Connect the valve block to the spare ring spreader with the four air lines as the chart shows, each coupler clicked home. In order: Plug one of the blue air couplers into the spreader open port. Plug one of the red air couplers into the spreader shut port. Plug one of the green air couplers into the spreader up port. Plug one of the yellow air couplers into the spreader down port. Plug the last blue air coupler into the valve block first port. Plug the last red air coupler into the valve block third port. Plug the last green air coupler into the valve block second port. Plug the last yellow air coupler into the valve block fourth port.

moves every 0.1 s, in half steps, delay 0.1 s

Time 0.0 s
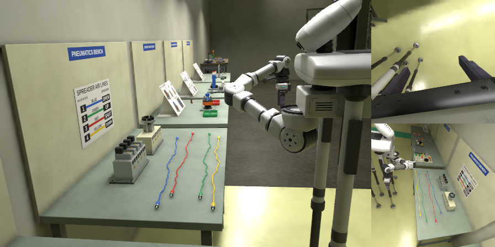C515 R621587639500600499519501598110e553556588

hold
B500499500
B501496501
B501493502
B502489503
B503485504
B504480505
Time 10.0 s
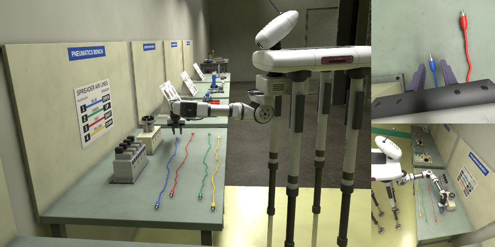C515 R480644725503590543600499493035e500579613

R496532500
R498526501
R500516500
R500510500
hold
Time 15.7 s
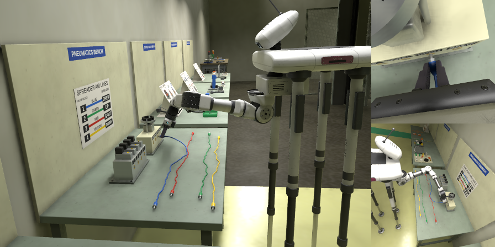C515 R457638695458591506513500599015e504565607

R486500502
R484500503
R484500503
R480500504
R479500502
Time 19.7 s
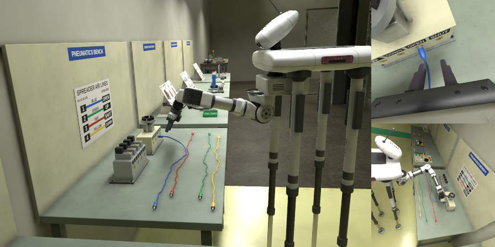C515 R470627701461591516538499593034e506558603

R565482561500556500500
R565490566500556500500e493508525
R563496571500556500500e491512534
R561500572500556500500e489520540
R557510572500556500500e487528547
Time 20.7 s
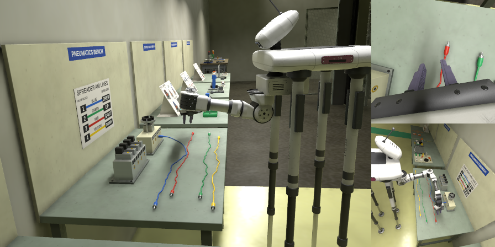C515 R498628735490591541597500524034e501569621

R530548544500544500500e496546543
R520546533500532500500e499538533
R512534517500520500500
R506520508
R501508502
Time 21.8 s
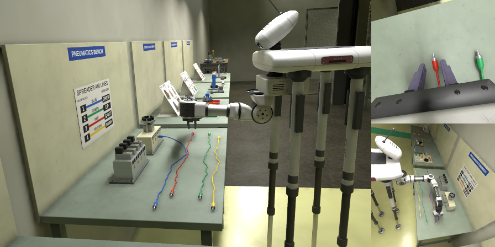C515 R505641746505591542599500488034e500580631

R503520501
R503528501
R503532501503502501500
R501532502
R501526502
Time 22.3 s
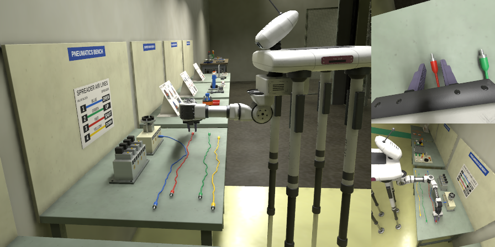C515 R505647746505590542599500487034e500585631

R500520500e501506506
R500514500e500500500
R500508500
hold
hold
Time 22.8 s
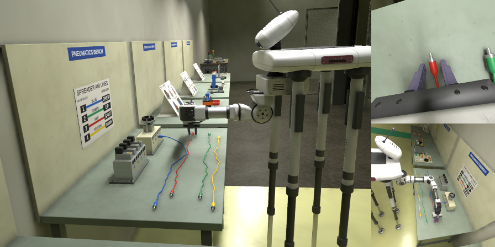C515 R506651746505590543599500487034e500586631

R500500500500500500466
hold
hold
hold
hold
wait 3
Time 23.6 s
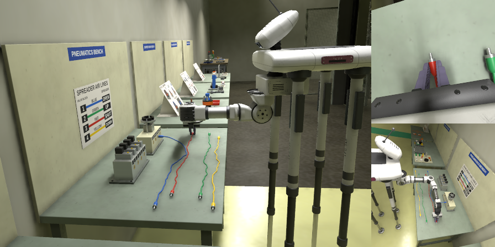C515 R506651746505590543599500487015e500586631

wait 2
R499492498
R498478496500496500500
R495460493500488500500
R492444486500478500500
R485436476499466498500e501446478
R479434466499454498500
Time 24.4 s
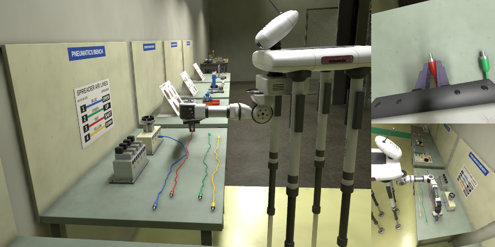C515 R504642744501590543600500498015e500578628

R470444456498446501500
R465456448498442501500
R457468440500440500500e508454457
R454478437500440500500e510458461
R449490437500440500500e508468464
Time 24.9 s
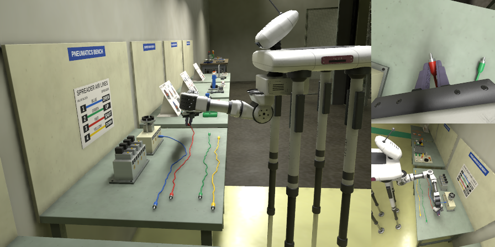C515 R497630733482591539591500541015e501568620

R447500438499440498500e507476471
R442506440500438500500
R441512443500440500500
R437518449500440500500
R435520454500442500500e500500504
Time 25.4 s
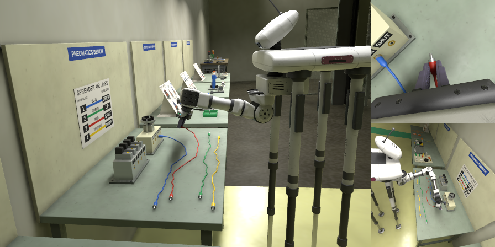C515 R482631715464591522553500585015e503563613

R436522467500448500500e498502516
R440522476500456500500e497506519
R448522485500470500500
R460516493500482500500
R473508498500492500500
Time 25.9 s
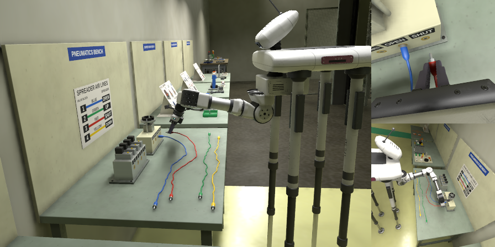C515 R466636708459591507517500599015e502565616

R487504499
R494502501
hold
hold
hold
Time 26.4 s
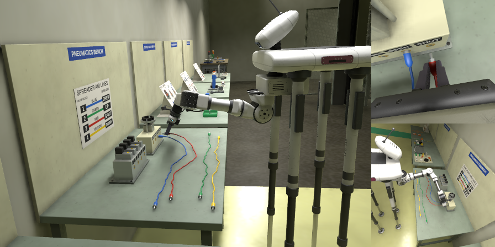C515 R464637708458591506515500599015e502566617

hold
R498500501
R495500504
R492500506501498502500
R490500507
R490500507
R489500505
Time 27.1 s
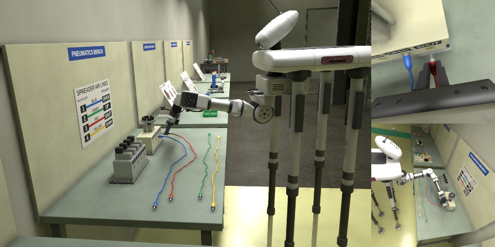C515 R462637709458590506514500599015e502566618

R488500503
R488500503
R490500502
R488500503
R487500501
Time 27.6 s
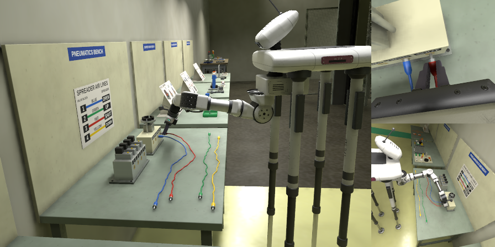C515 R459637709458591505514500599015e502567619

R486500504e501496506
R484500503
R484500503
R480500504
R478500505
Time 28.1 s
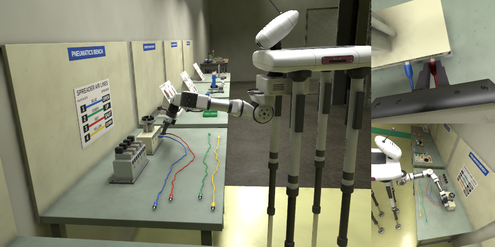C515 R458637709459591505514500599015e502567620

R480500504
hold
hold
R486500504
R490500502
R494500502
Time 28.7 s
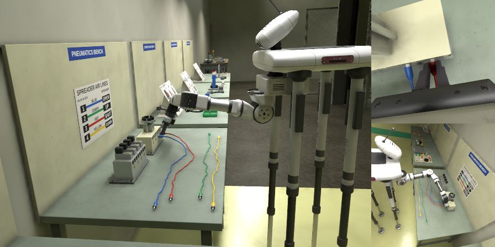C515 R457637710459591505514501599015e502567620

R500500500
R504500500
R506500499
hold
hold
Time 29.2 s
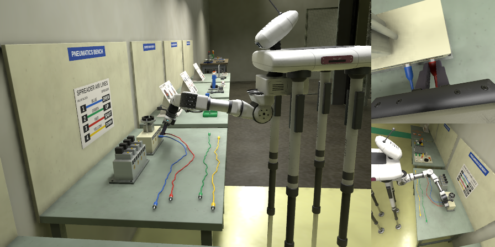C515 R457638710457590506514500599015e501567619

hold
R500498500500500500500
hold
hold
hold
R502500499500500500519
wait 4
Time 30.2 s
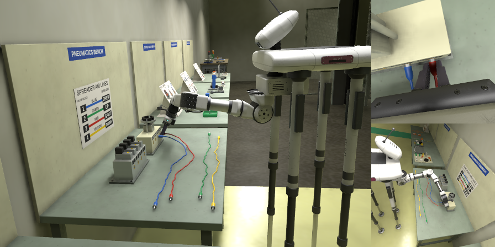C515 R457638710457590506514500599030e502567619

hold
R502498499
R513492499
R526482500499504498500
R543470504499510498500
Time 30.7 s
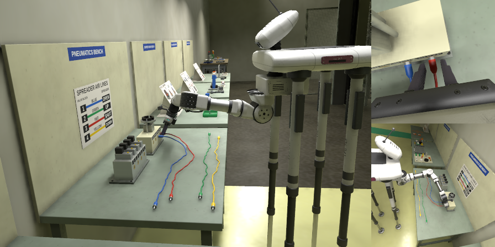C515 R458637709457590506514500599034e502567619

R557462506500520500500e507472482
R575458512498534501500e510466476
R586458518498544501500e510470476
R591464524499550498500e508480477
R592474528499554498500e504490485
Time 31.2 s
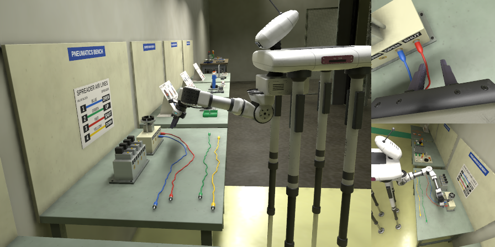C515 R476626713460590517540501592034e504560614

R595484534499556498500e501498493
R596492537500556500500e499504503
R595498540500556500500e496510510
R593504541500556500500e494514518
R593512541499556498500e493518525
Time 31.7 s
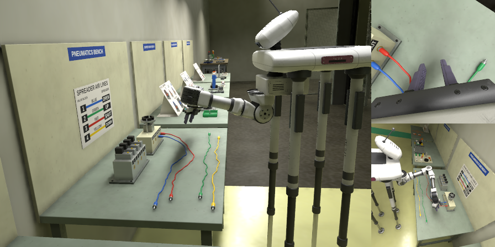C515 R502623723475590535582501557034e504560614

R592518541499556498500e493526534
R592524541499556498500e492528536
R586534539500554500500e492534543
R579544538500552500500e492538543
R568550532500550500500e494542542
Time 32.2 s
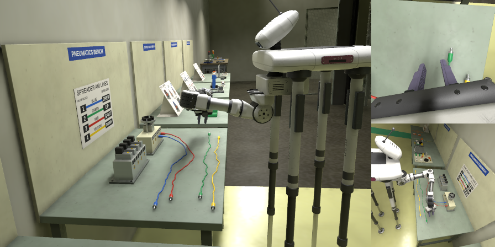C515 R525631734494591542599501512034e501568624

R551550524500540500500e495536530
R535544516499528498500
R519532509499516498500
R509518505
R503508501
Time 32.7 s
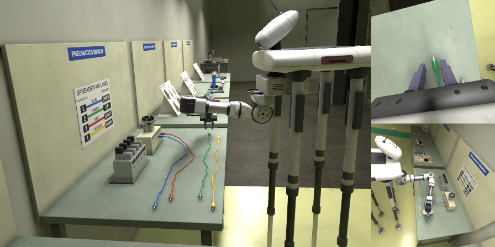C515 R533640738505591541599500489034e501575629

hold
hold
R498506501
R498512501501502502500
R500520500
R500526500
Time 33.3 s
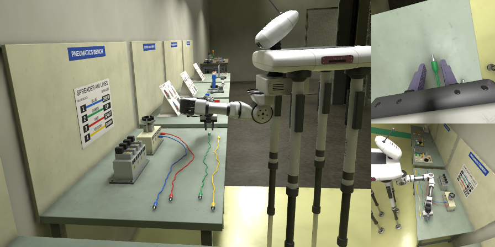C515 R533642738504591542599501488034e500577630

R500530500502500499500
R498528501
R500524500e499506498
R500518500e500502500
R500512500
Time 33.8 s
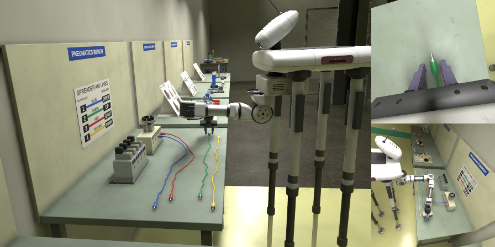C515 R533649738505590542599500488034e500580630

R500506500
R500504500500500500466
hold
hold
hold
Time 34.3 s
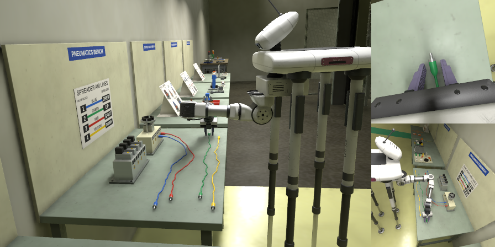C515 R533651738505590542599500488034e500581630

hold
hold
hold
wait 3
R497490499
R495478493
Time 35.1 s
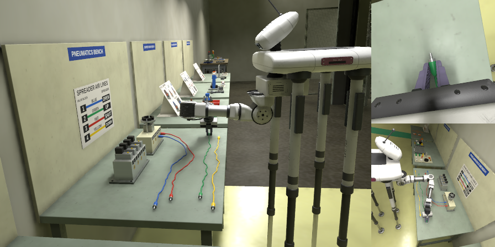C515 R533651738505590542599500488015e500581630

R488458481500494500500
R476442469500488500500
R459432450500474500500e505452439
R445434432500462500500e510448426
R432446418497452499500e514448409
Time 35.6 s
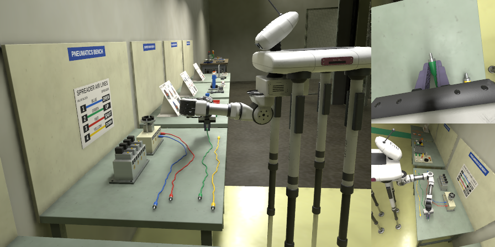C515 R527637730499590543600501501015e501571617

R423460411499446498500
R419474406500442500500
R416482405500442500500e526474413
R414490404498442501500e528476418
R412496405498442501500e530480427
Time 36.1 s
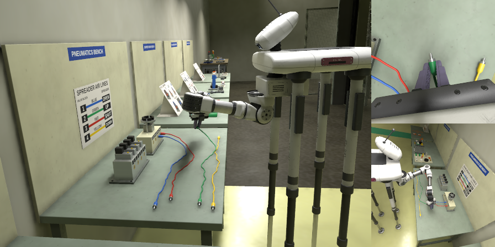C515 R507629706479590537587500549015e508563594

R412502405498442501500e529486435
R409506408500442500500e528490443
R407510409500442500500e523496453
R404514413500442500500e518500466
R404518422500444500500e510504478
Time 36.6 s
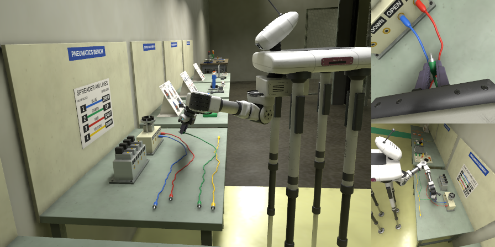C515 R484630682464591522552500586015e514562580

R405520430500448500500e504508490
R414522445500458500500e497512499
R424520460500470500500e493514505
R442518477498482501500
R459514489
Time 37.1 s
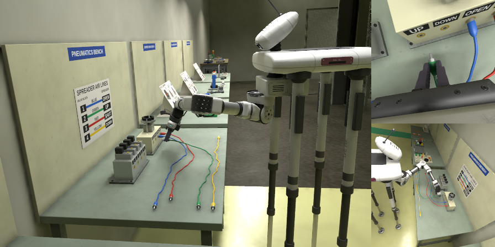C515 R462636667459591507516500599015e514565579

R475508498
R485504500
hold
hold
hold
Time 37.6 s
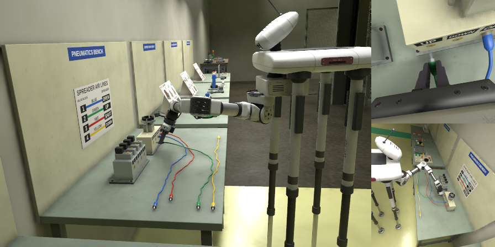C515 R457637666458591505515501599015e513566580

hold
R498500501
R495500504
R492500506
R490498507501498502500
R490498507
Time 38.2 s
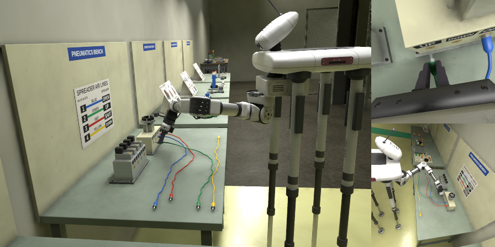C515 R456637667458591505514501599015e512567581

R490500507
R489500505
R488500503
R487500501
R489500500
